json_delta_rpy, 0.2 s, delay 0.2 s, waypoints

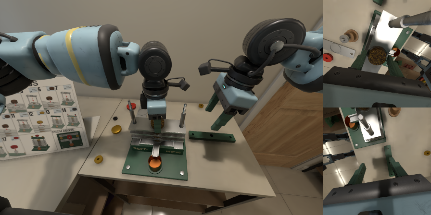R 445 -131 201, 0 17 -99, 100 -1 0, 68. L 446 45 158, 0 0 -100, -99 -16 0, 58. Base. Head 5 42. Camera 200 8 450, 74 7 -67, 9 -100 0

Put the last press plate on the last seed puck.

{"right": {"position": {"x": 0.3, "y": -26.1, "z": 0.0}, "rotation": {"roll": 0.4, "pitch": 0.0, "yaw": -0.5}}, "left": {"position": {"x": 0.0, "y": 0.0, "z": 20.0}, "rotation": {"roll": -0.2, "pitch": -0.5, "yaw": 0.5}}, "base": {"forward": -0.4, "left": 0.0, "turn_left": 0.0}}
